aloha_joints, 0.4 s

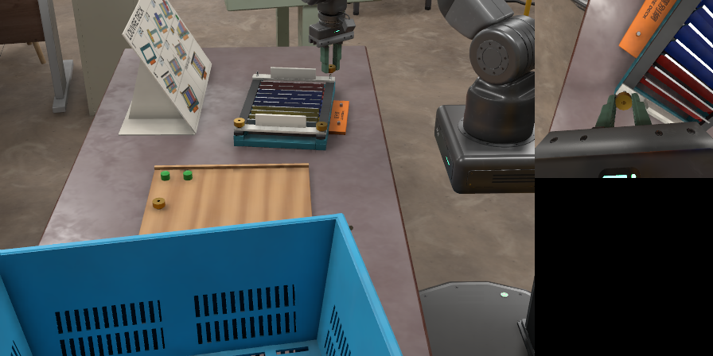R joints 46 55 80 0 45 -167, 392 -437 78, 0 0 -100, 85 53 0, 24. Torso joints 481. Base. Camera 516 1531 951, 2 -85 -53, -100 -1 -2
[0.800, 0.955, 1.397, -0.004, 0.786, -2.922, 0.22, 0.481, 0.000, 0.000, 0.000]

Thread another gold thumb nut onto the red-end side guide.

[0.798, 0.962, 1.397, -0.004, 0.779, -2.920, 0.00, 0.481, 0.000, 0.000, 0.000]
